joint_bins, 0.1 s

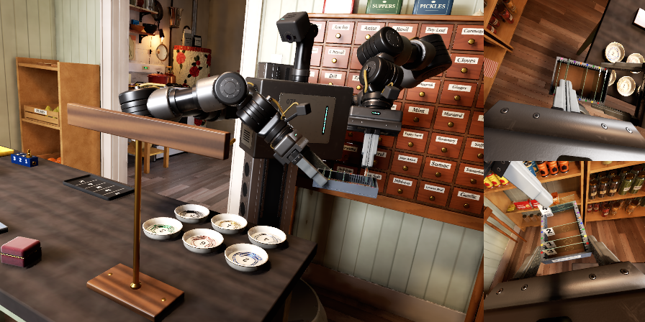R joints 84 54 -67 123 -54 -6 -77, 551 -162 169, 47 67 -58, 82 -58 0, 86. L joints 121 -3 -101 79 -66 13 -37, 589 -78 208, 36 -24 -90, -57 -82 -1, 0. Torso joints 608. Camera 1209 -581 378, -92 31 -25, 30 95 10

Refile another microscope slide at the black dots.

128 128 128 128 128 128 128 177 127 128 128 129 128 127 128 7 128
